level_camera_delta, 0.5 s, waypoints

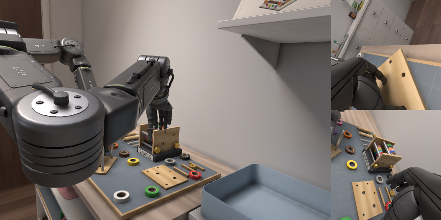R -22 186 616, 0 100 0, 18 0 98, 81, tips 13 -10 103, 18 89 104, 3 90 105, -11 90 102, -24 88 86. L -233 366 780, 21 98 2, -20 2 98, 34, tips 17 -8 105, 12 -71 105, 5 -36 62, -8 -34 56, -18 -33 50. Base. Camera 401, 1 20 98, 100 -6 0

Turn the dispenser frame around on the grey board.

R501500500501500499500t500500500i500500500m500500500r500500500l500500500 L514502504500548500501t490501499i501499500m500500499l500500500 B500500500
